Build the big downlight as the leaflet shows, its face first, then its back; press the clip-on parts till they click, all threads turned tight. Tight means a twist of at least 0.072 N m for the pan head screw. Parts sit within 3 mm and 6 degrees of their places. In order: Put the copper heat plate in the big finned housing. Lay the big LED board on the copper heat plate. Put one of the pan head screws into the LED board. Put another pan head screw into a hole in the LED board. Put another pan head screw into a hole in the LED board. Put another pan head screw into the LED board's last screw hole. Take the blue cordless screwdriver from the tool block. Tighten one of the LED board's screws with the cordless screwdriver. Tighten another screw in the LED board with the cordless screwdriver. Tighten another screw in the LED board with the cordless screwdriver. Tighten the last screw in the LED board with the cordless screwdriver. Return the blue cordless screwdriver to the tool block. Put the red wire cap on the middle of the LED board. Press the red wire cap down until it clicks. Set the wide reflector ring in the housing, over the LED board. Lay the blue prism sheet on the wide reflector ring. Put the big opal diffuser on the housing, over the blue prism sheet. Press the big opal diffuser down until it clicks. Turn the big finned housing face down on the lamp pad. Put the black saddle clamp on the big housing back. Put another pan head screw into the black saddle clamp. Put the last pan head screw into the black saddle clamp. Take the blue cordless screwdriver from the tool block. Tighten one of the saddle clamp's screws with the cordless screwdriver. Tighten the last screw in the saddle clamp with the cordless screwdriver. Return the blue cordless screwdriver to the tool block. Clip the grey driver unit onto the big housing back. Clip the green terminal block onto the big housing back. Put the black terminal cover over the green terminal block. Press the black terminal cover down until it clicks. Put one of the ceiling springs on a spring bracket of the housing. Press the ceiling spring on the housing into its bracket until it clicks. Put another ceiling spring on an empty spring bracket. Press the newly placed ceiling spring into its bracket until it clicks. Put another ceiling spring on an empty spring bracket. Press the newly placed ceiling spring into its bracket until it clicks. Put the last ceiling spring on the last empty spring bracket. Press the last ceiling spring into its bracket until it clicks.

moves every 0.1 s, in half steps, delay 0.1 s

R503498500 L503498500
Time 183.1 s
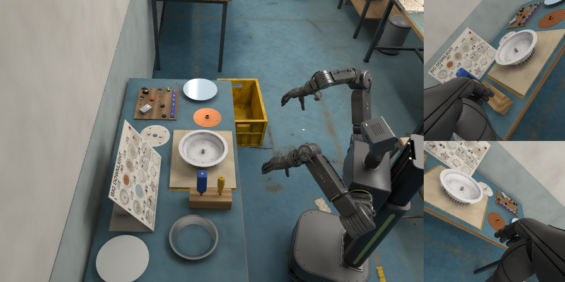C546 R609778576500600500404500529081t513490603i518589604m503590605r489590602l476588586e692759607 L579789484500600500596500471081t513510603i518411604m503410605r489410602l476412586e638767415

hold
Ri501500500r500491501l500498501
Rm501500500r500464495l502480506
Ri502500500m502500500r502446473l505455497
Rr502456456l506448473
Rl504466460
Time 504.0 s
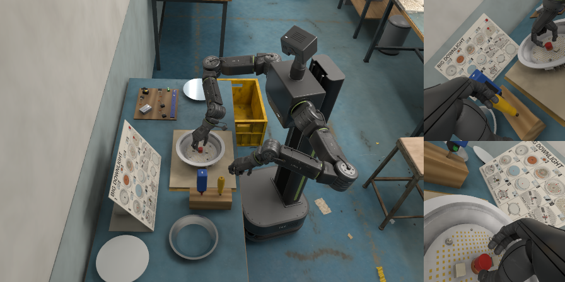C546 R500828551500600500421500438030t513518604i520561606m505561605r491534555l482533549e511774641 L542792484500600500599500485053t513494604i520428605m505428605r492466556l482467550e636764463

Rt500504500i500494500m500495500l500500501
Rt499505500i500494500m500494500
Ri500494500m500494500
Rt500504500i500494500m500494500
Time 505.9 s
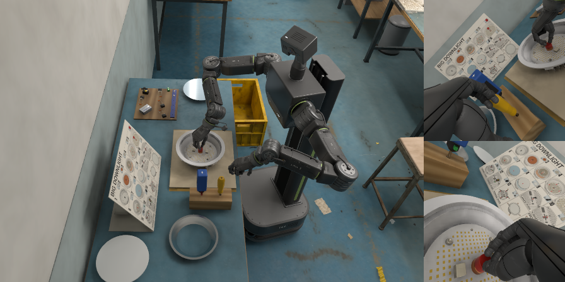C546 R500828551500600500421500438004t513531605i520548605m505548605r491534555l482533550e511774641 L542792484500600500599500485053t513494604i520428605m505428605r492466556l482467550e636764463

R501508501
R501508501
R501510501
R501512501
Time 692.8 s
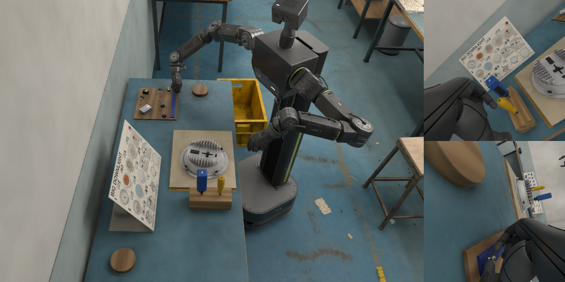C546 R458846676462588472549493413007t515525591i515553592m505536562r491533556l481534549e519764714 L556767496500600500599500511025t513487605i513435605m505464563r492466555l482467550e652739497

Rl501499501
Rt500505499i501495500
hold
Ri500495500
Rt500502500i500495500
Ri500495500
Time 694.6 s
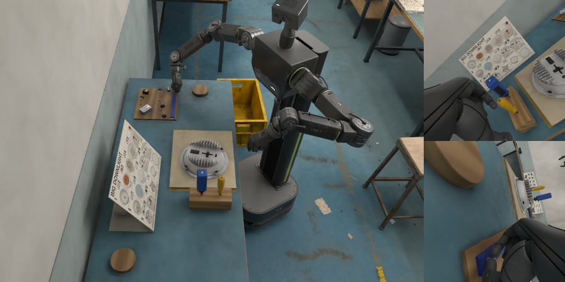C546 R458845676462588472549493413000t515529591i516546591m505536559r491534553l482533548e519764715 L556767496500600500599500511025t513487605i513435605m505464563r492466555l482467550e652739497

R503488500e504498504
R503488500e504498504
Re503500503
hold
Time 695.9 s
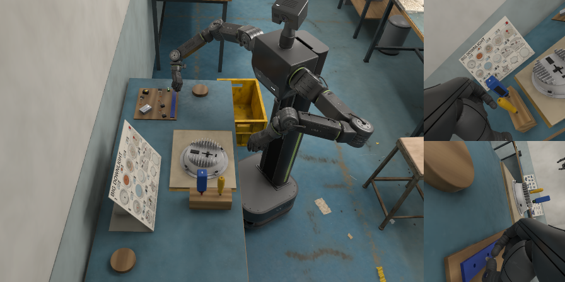C546 R459842671463588471552493415000t515529591i516546591m505536559r491534553l482533548e521763716 L556767496500600500599500511025t513487605i513435605m505464563r492466555l482467550e652739497

R520478452500492497500
R523476443500490497500
R525476438500488497500
R528476432501488499500
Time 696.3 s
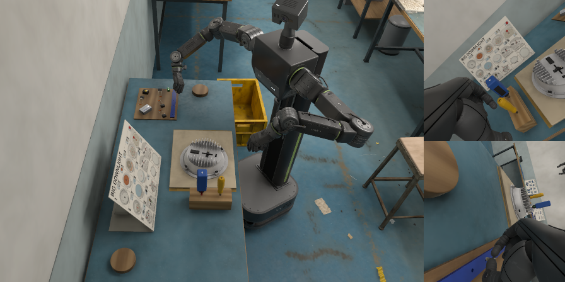C546 R463838662466589469556493418000t515529591i516546591m505536559r491534553l482533548e520760717 L556767496500600500599500511025t513487605i513435605m505464563r492466555l482467550e652739497

R528476429501488499500
R530476428501486499500
R530474425501486499500
R530476425500486497500
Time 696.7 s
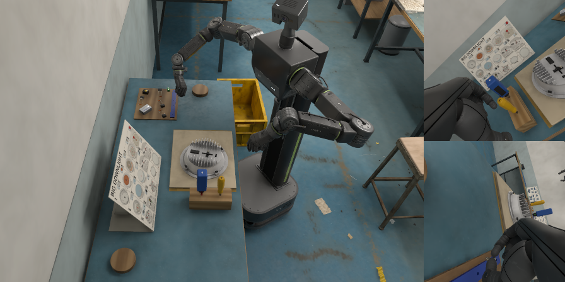C546 R467834650469590468562494422000t515529591i516546591m505536559r491534553l482533548e519761716 L556767496500600500599500511025t513487605i513435605m505464563r492466555l482467550e652739497

R530476425500486497500
R530478425500486497500e484514482
R530478425501488499500e483518477
R530478425501488499500
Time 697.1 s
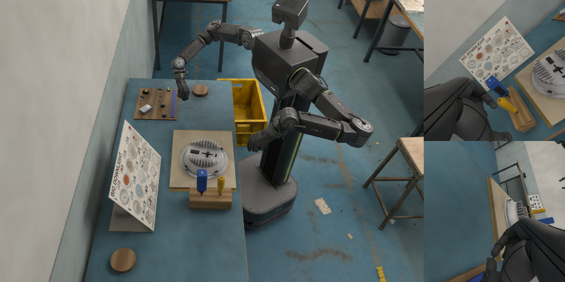C546 R472831637473590467568493427000t515529591i516546591m505536559r491534553l482533548e516763713 L556767496500600500599500511025t513487605i513435605m505464563r492466555l482467550e652739497

R530480425501486499500
R530480425501486499500
R530480425501486499500
R530480425501488499500
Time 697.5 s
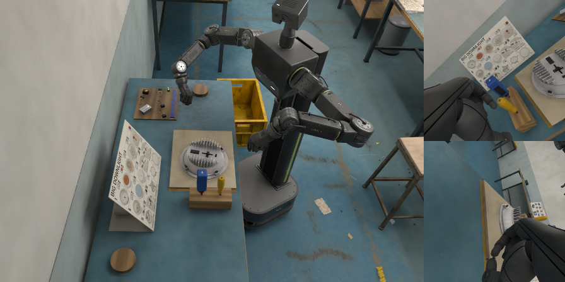C546 R477827624477591466574494432000t515529591i516546591m505536559r491534553l482533548e514769707 L556767496500600500599500511025t513487605i513435605m505464563r492466555l482467550e652739497

R530480425501488499500
R531482424501488499500
R531482424501486499500
R531484424501486499500
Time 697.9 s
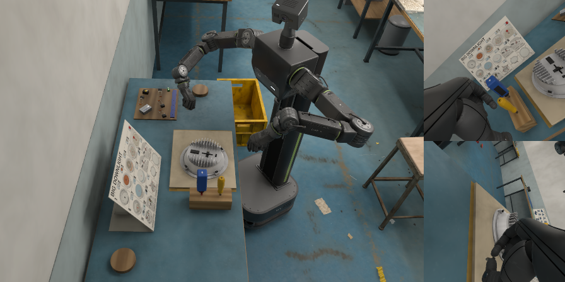C546 R482825611480592466578494438000t515529591i516546591m505536559r491534553l482533548e510774700 L556767495500600500599500511025t513487605i513435605m505464563r492466555l482467550e652739497

R530484425501486499500e472520443
R530484425501486499500e470516442
R530484425501486499500
R531486424501488499500
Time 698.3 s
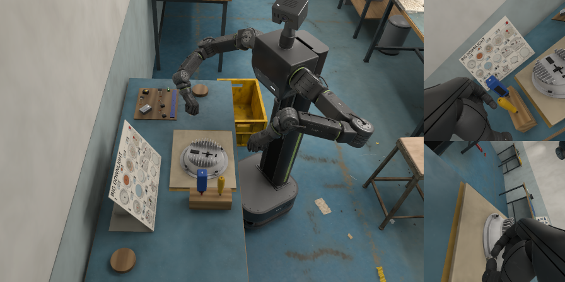C546 R487822598484592465583494445000t515529591i516546591m505536559r491534553l482533548e505778690 L556767495500600500599500511025t513487605i513435605m505464563r492466555l482467550e652739497

R531486424501488499500
R531488424501488499500
R530488425501486499500
R530490425503486500500
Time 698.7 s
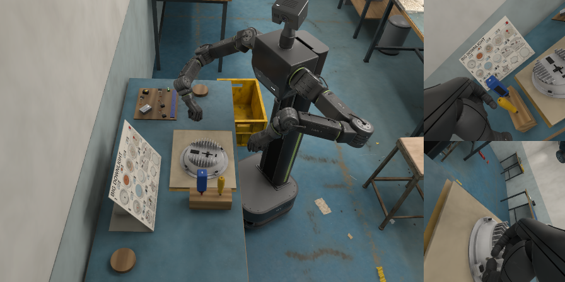C546 R492820585487593466587494451000t515529591i516546591m505536559r491534553l482533548e502782678 L556767495500600500599500511025t513487605i513435605m505464563r492466555l482467550e652739497

R530490425500486500500e480502424
R530492425501488501500e477492424
R530492425501488499500e474482424
R531494424503488500500e481486419
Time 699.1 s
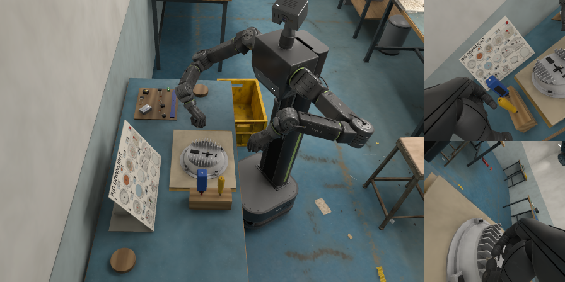C546 R497819571490594466590494458000t515529591i516546591m505536559r491534553l482533548e498781665 L556767495500600500599500511025t513487605i513435605m505464563r492466555l482467550e652739497

R530496425501486499500e490492417
R530500425500486500500
R531502426500486500500e498490417
R530506428503488500500e498484417
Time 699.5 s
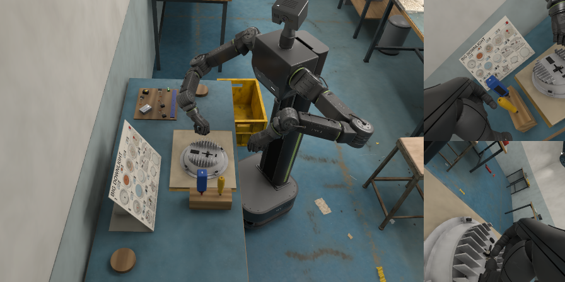C546 R502819558494594466594494465000t515529591i516546591m505536559r491534553l482533548e497780651 L556767495500600500599500511025t513487605i513435605m505464563r492466555l482467550e652739497

R528510429503488500500e504484417
R525516435501490501500
R524518442501490501500
R521522453500490500500
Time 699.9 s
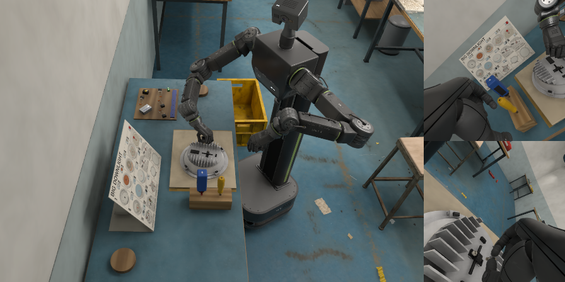C546 R506822546496595468596495471000t515529591i516546591m505536559r491534553l482533548e498778637 L556767495500600500599500511025t513487605i513435605m505464563r492466555l482467550e652739497

R518526462500492500500e517494446
R513530473500494500500e513492456
R508530480501494501500e511492463
R506526489e510498473
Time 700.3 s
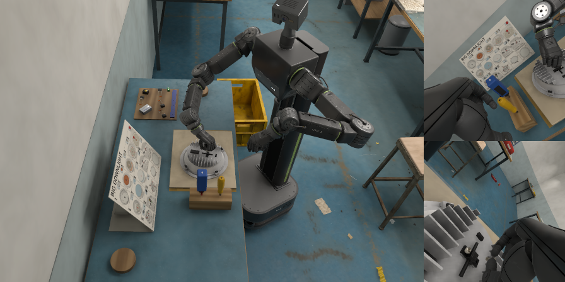C546 R508827540498595468597494476000t515529591i516546591m505536559r491534553l482533548e501777629 L556767495500600500599500511025t513487605i513435605m505464563r492466555l482467550e652739497

R503522494500496500500e508500480
R501516499
R501512501500498500500
hold
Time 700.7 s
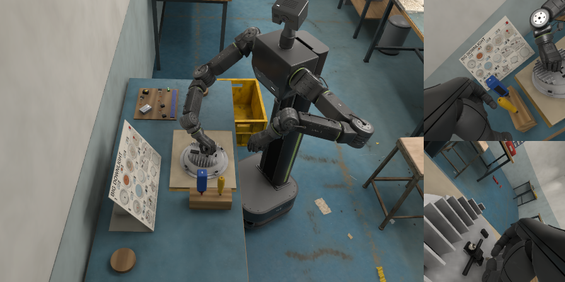C546 R509830539498595469597494478000t515529591i516546591m505536559r491534553l482533548e502777627 L556767495500600500599500511025t513487605i513435605m505464563r492466555l482467550e652739497

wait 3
R500498503
hold
R499498504
R500498506
R500498506
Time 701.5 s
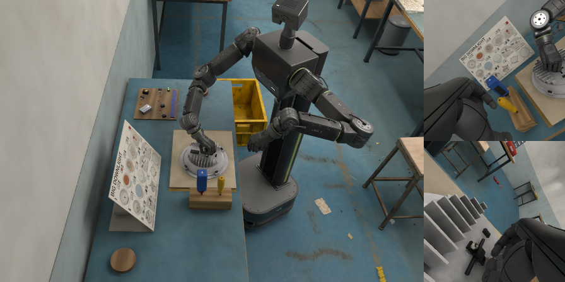C546 R508831539498595469597495478000t515529591i516546591m505536559r491534553l482533548e502777627 L556767495500600500599500511025t513487605i513435605m505464563r492466555l482467550e652739497

hold
hold
R500500503496500501500
R501502504493500501500
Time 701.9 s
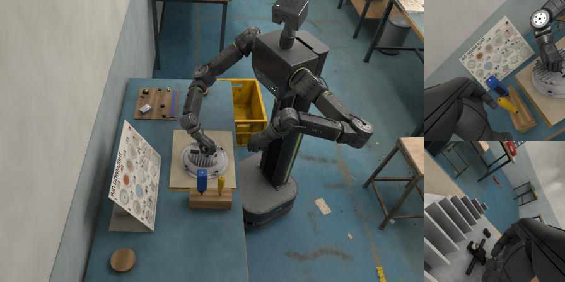C546 R508831540498595468597495478000t515529591i516546591m505536559r491534553l482533548e502778627 L556767495500600500599500511025t513487605i513435605m505464563r492466555l482467550e652739497

R501502504489500503500
R501502504489500503500
R501502504489500503500
R501502504490500501500
